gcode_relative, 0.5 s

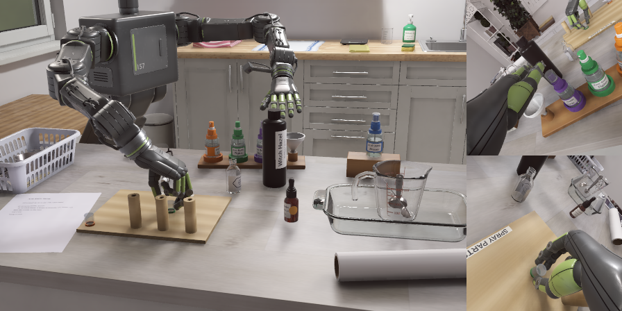R 593 -486 31, -1 0 -100, 77 63 -1, 15, tips 15 30 125, 24 60 126, 6 60 125, -10 40 66, -21 39 60. L 596 -29 96, 15 -24 -96, -50 82 -28, 29, tips 56 -104 74, 27 -143 97, 5 -153 102, -17 -145 97, -40 -122 85. Base. Camera 1344 -1300 512, -55 77 -32, 82 57 -3

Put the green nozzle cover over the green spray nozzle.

T1 G91 G1 X-3.6 Y20.8 Z30.2 A0.1 B0.0 C0.5 S0.0
T1 M100 (thumb) 0.3 4.5 -1.2
T1 M100 (index) -0.8 -1.8 -0.8
T1 M100 (middle) 0.0 -3.0 -0.5
T2 G91 G1 X2.5 Y16.8 Z-1.9 A-1.1 B-0.5 C-1.7 S29.2
